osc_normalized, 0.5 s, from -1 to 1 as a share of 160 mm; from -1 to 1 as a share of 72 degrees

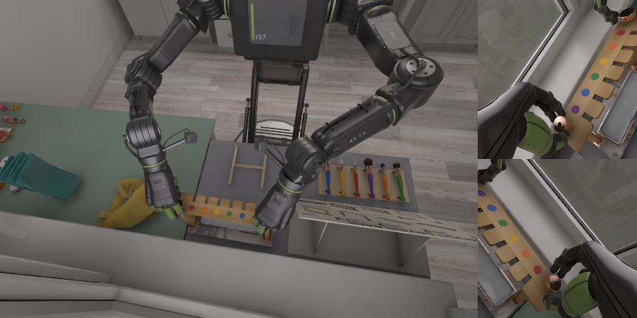R 632 -193 218, 0 0 -100, 92 38 0, 33, tips 15 22 124, 24 71 125, 7 70 125, -10 39 65, -22 39 59. L 631 56 216, -1 1 -100, -88 47 1, 19, tips 16 -30 124, 24 -64 125, 6 -63 125, -10 -40 59, -21 -40 53. Base. Camera 819 71 871, -46 -17 -87, -20 98 -8

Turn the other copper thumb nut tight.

[-0.003, -0.003, -0.011, -0.001, 0.005, 0.528, 0.31, 0.000, 0.000, 0.000, 0.000, 0.000, 0.000, 0.000, 0.000, 0.000, 0.000, 0.001, 0.007, 0.000, 0.000, 0.000, 0.004, 0.004, 0.001, 0.001, -0.002, -0.572, 0.91, -0.004, 0.030, 0.007, 0.001, -0.008, 0.002, 0.000, 0.000, 0.000, -0.006, -0.005, -0.003, -0.002, -0.006, -0.006, 0.000, 0.000, 0.000]
